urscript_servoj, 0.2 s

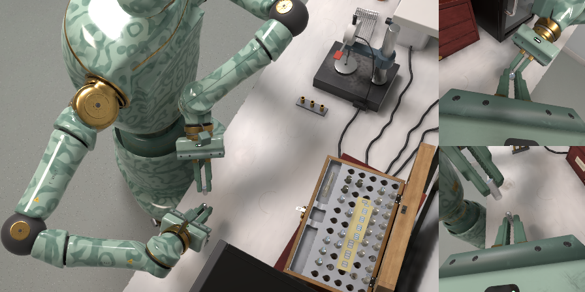R joints 70 87 -72 115 -60 68 -106, 412 -274 80, -1 82 -58, 100 0 -1, 9. L joints 115 -10 -100 110 -157 67 -115, 399 -240 149, 41 -67 -61, -85 -53 1, 11. Torso joints 185. Camera 771 -576 1301, -30 34 -89, 86 50 -10
servoj([1.2230, 1.5253, -1.2646, 2.0099, -1.0477, 1.1865, -1.8418]) # right
rq_move(235) # right
servoj([2.0144, -0.1713, -1.7504, 1.9124, -2.7455, 1.1756, -2.0136]) # left
rq_move(229) # left
set_torso([0.185])

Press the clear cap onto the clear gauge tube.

servoj([1.2212, 1.5210, -1.2638, 2.0199, -1.0505, 1.1733, -1.8271]) # right
rq_move(255) # right
servoj([1.9923, -0.1835, -1.7520, 1.8593, -2.7450, 1.1121, -2.0387]) # left
rq_move(255) # left
